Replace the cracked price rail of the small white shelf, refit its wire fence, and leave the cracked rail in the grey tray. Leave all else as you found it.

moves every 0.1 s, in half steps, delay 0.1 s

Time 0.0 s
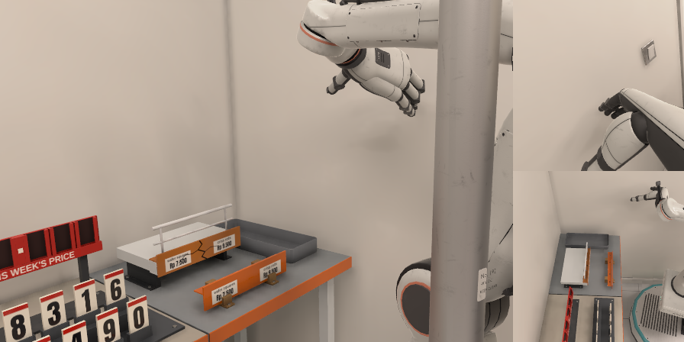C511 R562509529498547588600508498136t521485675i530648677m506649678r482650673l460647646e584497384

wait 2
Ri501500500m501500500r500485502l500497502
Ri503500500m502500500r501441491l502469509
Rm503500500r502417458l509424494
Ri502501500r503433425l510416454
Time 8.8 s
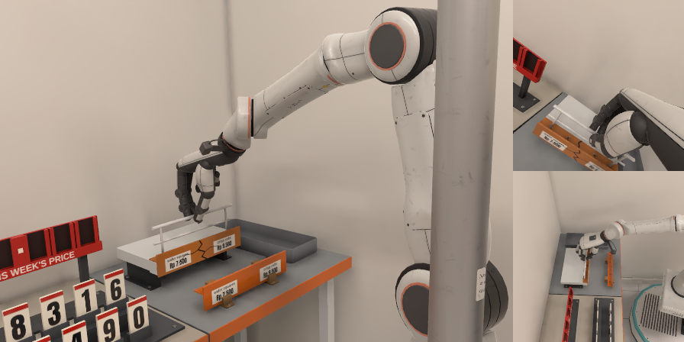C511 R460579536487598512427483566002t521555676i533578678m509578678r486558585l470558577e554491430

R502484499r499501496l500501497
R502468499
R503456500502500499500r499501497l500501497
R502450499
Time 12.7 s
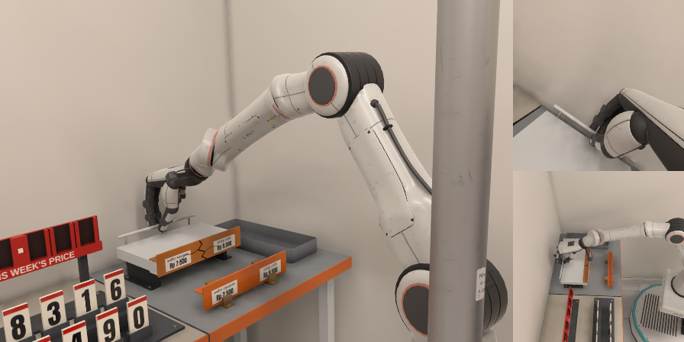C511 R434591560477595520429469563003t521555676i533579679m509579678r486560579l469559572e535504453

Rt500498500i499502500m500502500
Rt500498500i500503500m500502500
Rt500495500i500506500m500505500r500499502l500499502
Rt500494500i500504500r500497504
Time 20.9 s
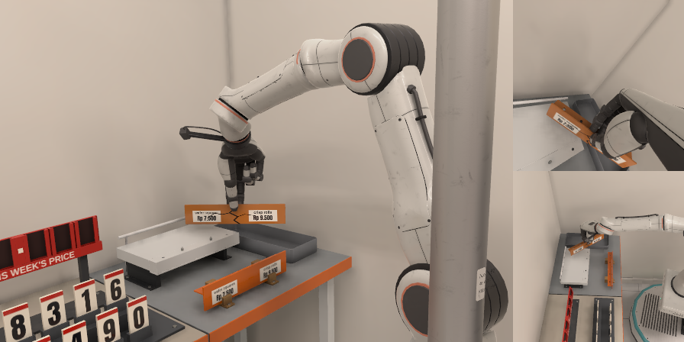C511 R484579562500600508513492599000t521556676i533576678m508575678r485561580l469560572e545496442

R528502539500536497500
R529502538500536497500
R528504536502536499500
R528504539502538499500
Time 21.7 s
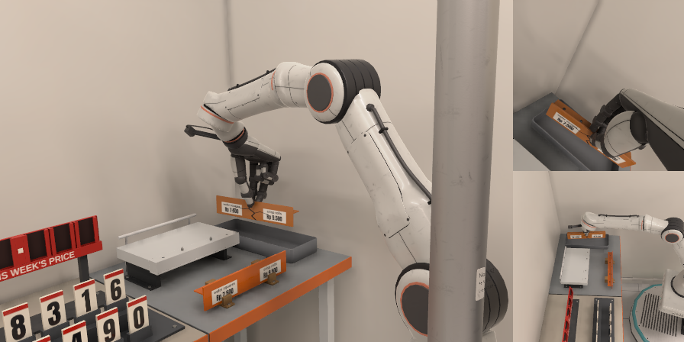C511 R495583579504600506562493578000t521557676i533576678m509576678r486561579l469560572e533509461

R508576509502508499500
R503578500
R502562499
R500538497500500500500
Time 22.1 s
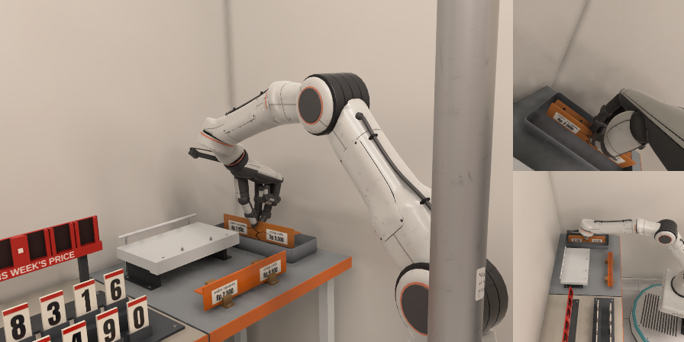C511 R496598581505600506565492576000t521557676i533576678m509576678r486561579l469560572e532512464

R500522497t501518493i499491497m499489495
R502508499t500506498i500497499m499496498
Rt500499500i500501500m500501500
Rt500499500i499502500
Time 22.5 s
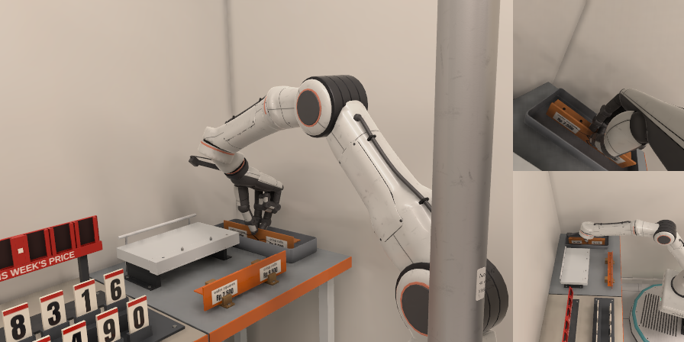C511 R496601581505600506565492576000t522555676i534577678m509576678r486561579l469560572e531513465

Rt500499500i499502500m500502500
Rt500498500i500502500m500503500
Rt500495500i500505500m500508501r500499502l500499502
Ri500506500m500509501
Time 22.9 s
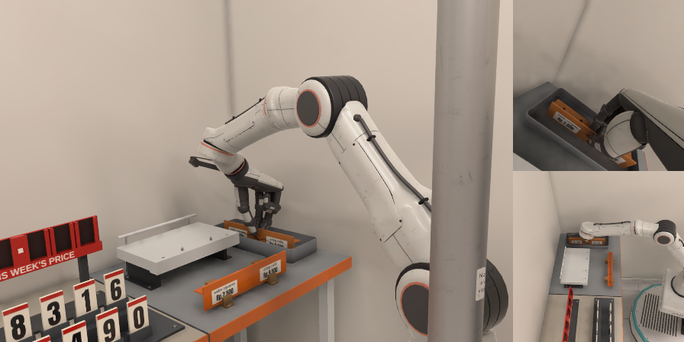C511 R496602581505600506565492576004t521553676i533579678m509578678r486561579l469560572e531514465

Ri500504500m500507500r500497508l501497507
Ri501502500r500498506l501498504
Ri501500500m499500500l501498507
Rm500498500r500500503l501499506
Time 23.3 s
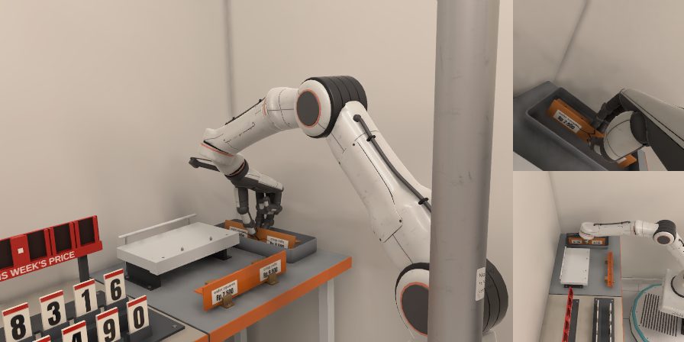C511 R496602581505600506565492576015t522549676i534585678m509586678r486558587l469556579e531514465

Ri500499500m500497500l501499506
Rr500500503l501500503
Rr500500503
Rr500500503
R503498500t500497500i500503500m500503500
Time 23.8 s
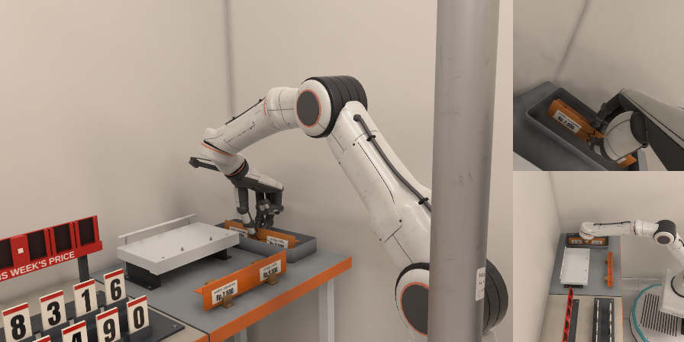C511 R496602581505600506565492576013t522549676i534584678m509584678r486558591l470555585e531514465

R509496508t500496500i500504500m500505500r500499502
R516488516m500504500
R514462514t500498500
R508436504
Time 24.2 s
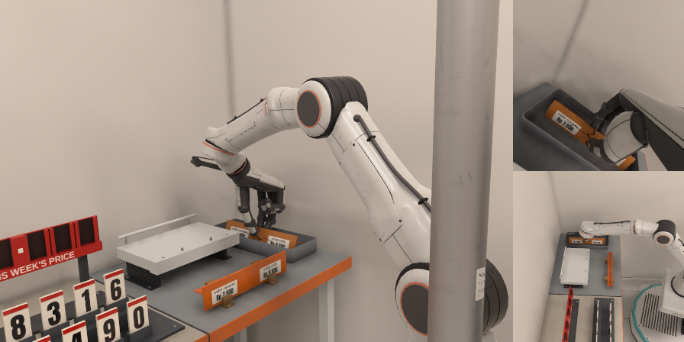C511 R498601583505600506565492576021t521545676i534588678m509588678r486557594l470556585e532514466

R502418487501492502500
R500420472500484500500
R498448454500474500500
R497480440500466500500
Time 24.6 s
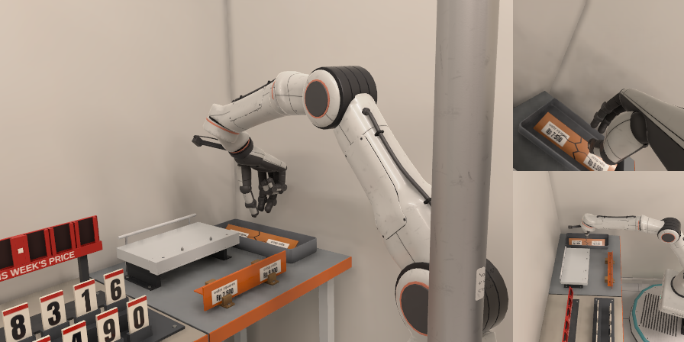C511 R498585579504600507558492581022t521545676i534588678m509588678r486557594l470556585e537506457

R497498434500464500500
R496498433501462502500
R496498433501462502500
R496498433500462500500
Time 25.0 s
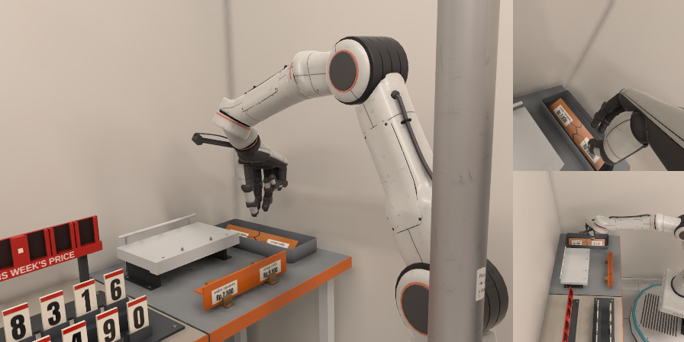C511 R497584567503600508537492593022t521545676i534588678m509588678r486557594l470556585e544498446

R496498433498462501500
R495498436498464501500
R497496434498462501500
R495498436498462501500
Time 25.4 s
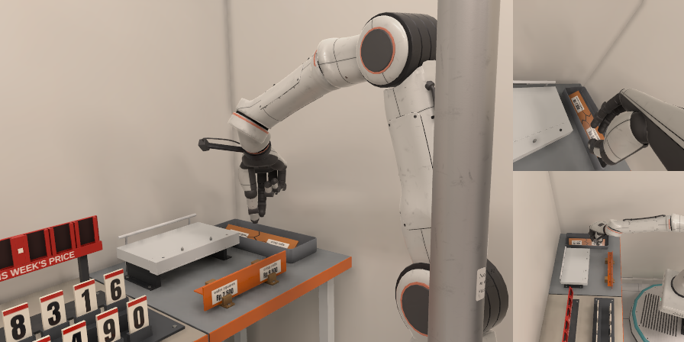C511 R496584551501600509505491599022t521545676i534588678m509588678r486557594l470556585e555491429

R497498437500464503500
R495498436498462501500
R495496436498462501500
R495498436498462501500
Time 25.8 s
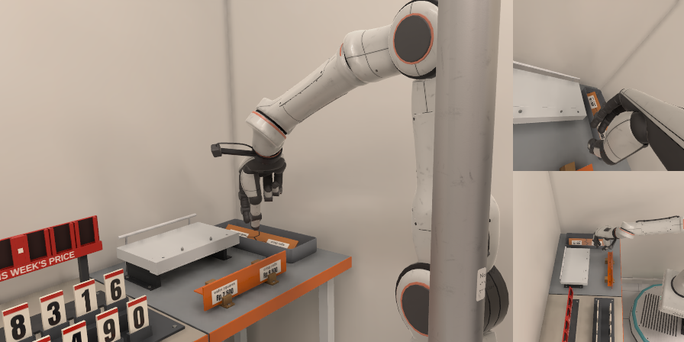C511 R494584537498600509477491597022t521545676i534588678m509588678r486557594l470556585e563489417

R497498437497462503500
R495498436497462503500
R495498436497462503500
R493498436498462501500
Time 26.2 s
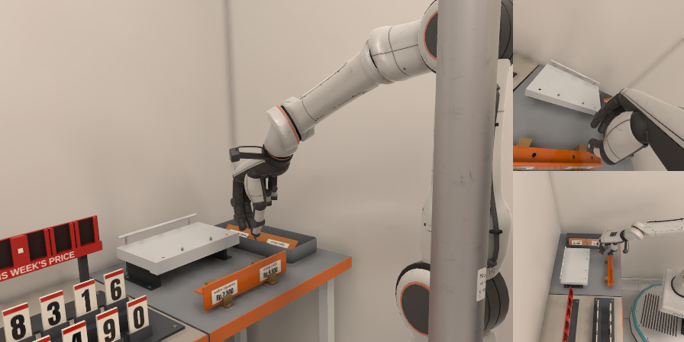C511 R493584525496600509454491588022t521545676i534588678m509588678r486557594l470556585e568489410

R493502436498462501500
R494510440497464503500
R495534457497472503500
R496554474496484501500
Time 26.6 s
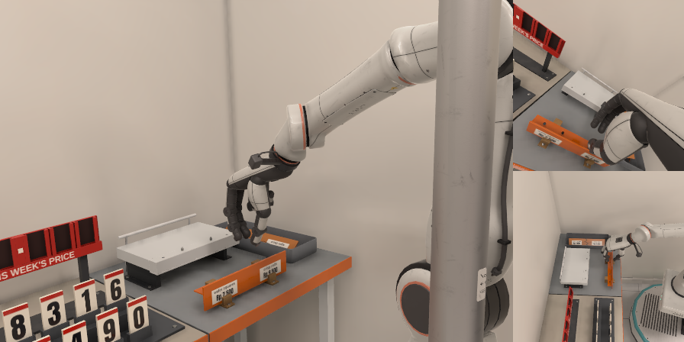C511 R492586510494599508430490570022t521545676i534588678m509588678r486557594l470556585e572490402

R499548490496494501500
R500528497
R502512499
hold
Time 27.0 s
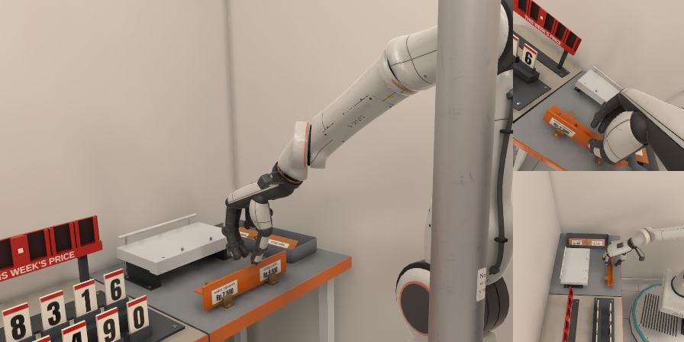C511 R492595508493600506426491567022t521545676i534588678m509588678r486557594l470556585e570490405

hold
hold
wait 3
R498500501
hold
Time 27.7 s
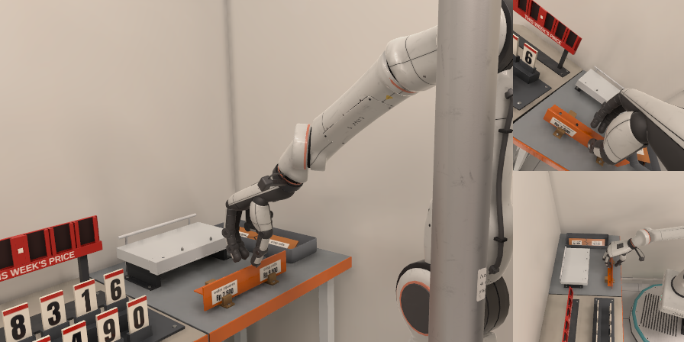C511 R492595508493600506426491567022t521545676i534588678m509588678r486557594l470556585e570490405

hold
hold
R502512499t500502500i500498500m500499500
R500524497t501509498i499495499m500496499r500501498l500500498
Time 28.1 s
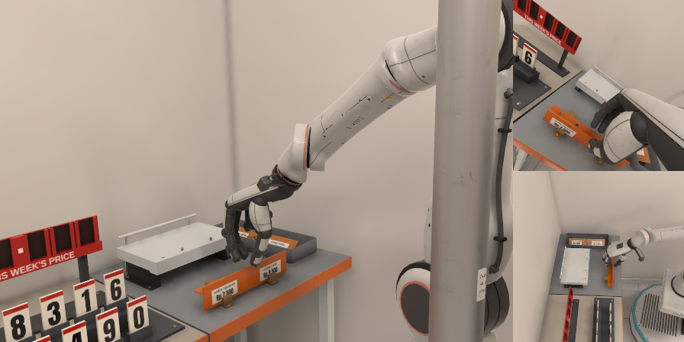C511 R491596508493600506426491567021t521545676i534588678m509588678r486557594l470556585e570490405

R500526497500498500500t500503499i499498499m500498499r500501500l501500500
R500516497503498500500t501509497i499495498m500495498r500501497l500500498
R502508499t499496502i501502501m500501501r500500501l500500501
R502502499i501502501
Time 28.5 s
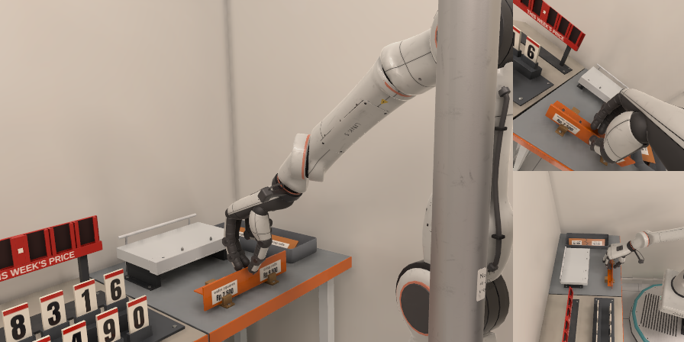C511 R491600508493600507426491566010t522552675i533583677m509584677r486558592l470556583e569490407

Rt499494502
Rt500502500i500498500m500498500
Rt500507500i500496500m500495500
Ri500496500m500495500
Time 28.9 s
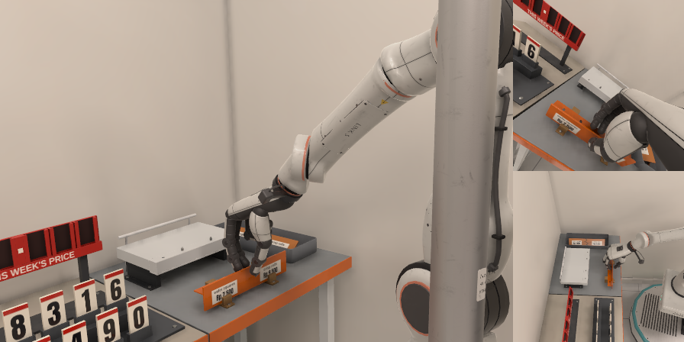C511 R491600508493600507426491566015t521549677i534585678m509585678r486557594l470556585e569490407

Rt500505500i500495500m500495500
Rt500505500i500495500m500495500
Rt500505500i500495500m500495500
Rt500501500i500495500m500495500
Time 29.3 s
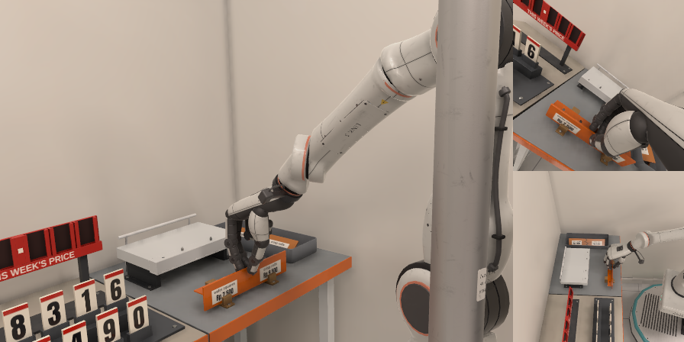C511 R491600508493600507426490566001t521555677i534578678m509578678r486557594l470556585e569490407

Rt501506498i499498499m500497499
Rt502517494i498494497m499494496r500500497l501500497
Rt503528489i497490496m499490494r500500496l501501496
Rt503528488i497488495m499488493r500500496
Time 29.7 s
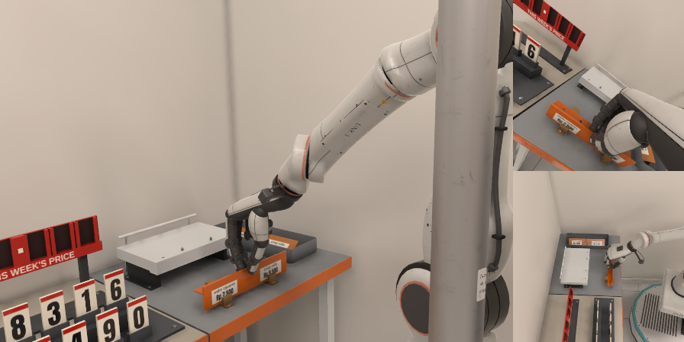C511 R491600508493600507426491566000t521557677i534577678m509577678r486557591l470556582e569490407

R500496500i497487495m499487493r500500496l501501496
R500486500r500500496
R500472500t503527489r500501496l501501497
R502458499r500501496l500501497
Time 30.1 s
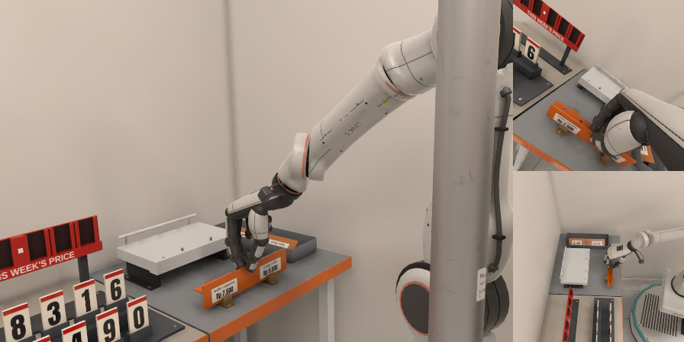C511 R491598508493600507426490566000t521558676i533577678m509577678r486558586l470557578e570490406

R502452499
R502464499r499501496l500501497
R500478500
Rr499501497l500501497
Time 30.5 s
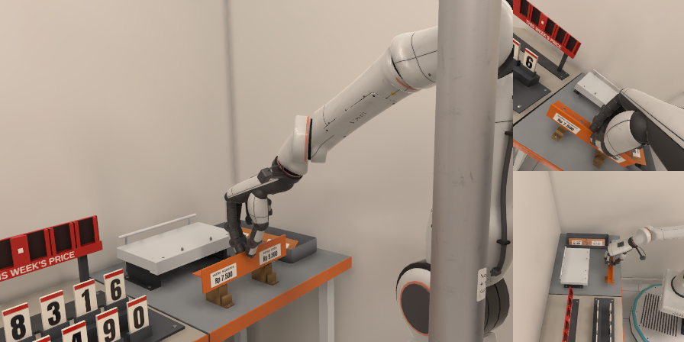C511 R491590507493600507426490566000t521558676i533577678m509577678r486559582l470558574e572490402

R501496502
Rr500502498
hold
hold
R491488508
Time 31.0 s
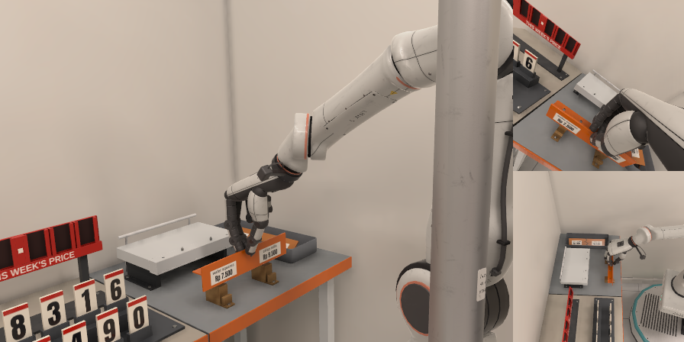C511 R491590508493600507426491566000t521558676i533577678m509577678r486560579l469559572e572490402

R480478520498500501500
R466466534
R451460547498500501500
R438468557
